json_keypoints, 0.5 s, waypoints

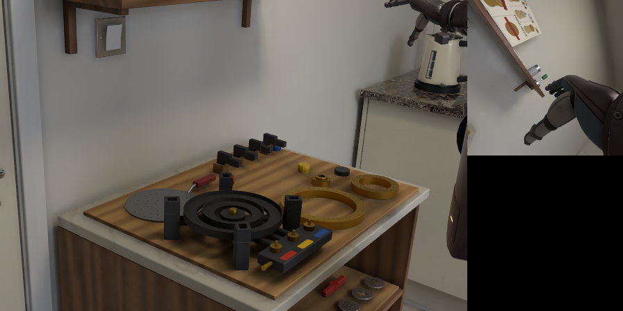R 258 -521 434, 57 -57 -59, 59 -23 78, 81, tips 13 -10 103, 18 89 104, 3 90 105, -11 90 102, -24 88 86. Base. Camera 199 932 613, 27 -90 -34, -95 -30 5
{"arm": {"points": [189.6, -452.5, 505.1, 228.2, -509.5, 394.7, 287.1, -532.4, 472.9], "thumb": [12.5, -10.4, 103.3], "index": [17.7, 89.0, 104.3], "middle": [3.3, 89.7, 105.3], "ring": [-10.6, 90.0, 102.2], "little": [-23.7, 87.9, 85.7]}, "base": [0.0, 0.0, 0.000]}

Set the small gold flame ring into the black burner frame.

{"arm": {"points": [268.8, -438.2, 439.1, 295.7, -565.4, 432.9, 378.2, -507.9, 428.9], "ring": [-10.6, 89.9, 102.2]}}
